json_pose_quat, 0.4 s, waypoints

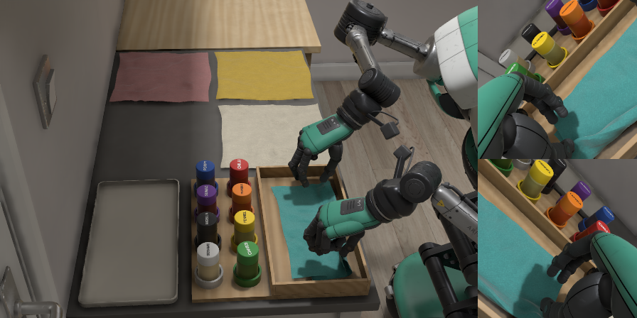R 556 85 63, 7 1 -100, 98 19 7, 25, tips 15 27 124, 23 67 126, 6 67 125, -10 40 66, -21 39 60. L 556 278 65, 6 -1 -100, -97 25 -6, 25, tips 15 -27 125, 24 -67 126, 7 -67 125, -10 -40 66, -22 -39 60. Base. Camera 779 1009 863, -6 -78 -63, -100 7 1
{"right": {"position": [0.556, 0.085, 0.063], "rotation": [0.022, 0.637, 0.770, 0.025], "gripper": 0.025, "thumb": [0.015, 0.027, 0.124], "index": [0.023, 0.067, 0.126], "middle": [0.006, 0.067, 0.125], "ring": [-0.010, 0.040, 0.066], "little": [-0.021, 0.039, 0.060]}, "left": {"position": [0.556, 0.278, 0.065], "rotation": [0.020, -0.612, 0.790, -0.023], "gripper": 0.025, "thumb": [0.015, -0.027, 0.125], "index": [0.024, -0.067, 0.126], "middle": [0.007, -0.067, 0.125], "ring": [-0.010, -0.040, 0.066], "little": [-0.022, -0.039, 0.060]}, "base": [0.000, 0.000, 0.000]}

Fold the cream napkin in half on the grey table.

{"right": {"position": [0.559, 0.085, 0.072], "rotation": [0.012, 0.638, 0.770, 0.017], "index": [0.023, 0.068, 0.125]}, "left": {"position": [0.559, 0.278, 0.073], "rotation": [0.011, -0.612, 0.791, -0.012], "gripper": 0.026, "index": [0.023, -0.067, 0.125], "ring": [-0.010, -0.040, 0.065]}}
